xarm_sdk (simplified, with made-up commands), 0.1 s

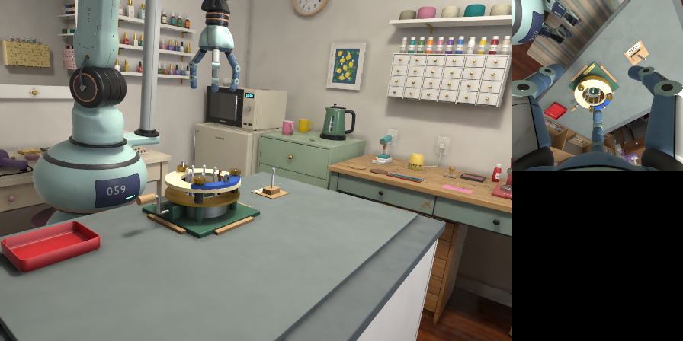R 334 140 310, 0 1 -100, 96 28 0, 103, tips 0 -63 147, 50 29 147, -50 29 147. Base. Camera 1036 -553 334, -59 76 -25, 78 63 7
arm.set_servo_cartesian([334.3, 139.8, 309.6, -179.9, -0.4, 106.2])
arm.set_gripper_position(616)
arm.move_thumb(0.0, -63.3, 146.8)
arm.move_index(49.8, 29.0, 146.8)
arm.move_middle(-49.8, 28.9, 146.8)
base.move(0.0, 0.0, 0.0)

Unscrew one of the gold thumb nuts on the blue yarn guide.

arm.set_servo_cartesian([361.4, 106.4, 286.6, -179.9, -0.4, 80.2])
arm.set_gripper_position(504)
arm.move_thumb(0.0, -55.3, 146.8)
arm.move_index(39.8, 23.0, 146.8)
arm.move_middle(-39.8, 22.9, 146.8)
base.move(-0.1, -0.1, 0.0)
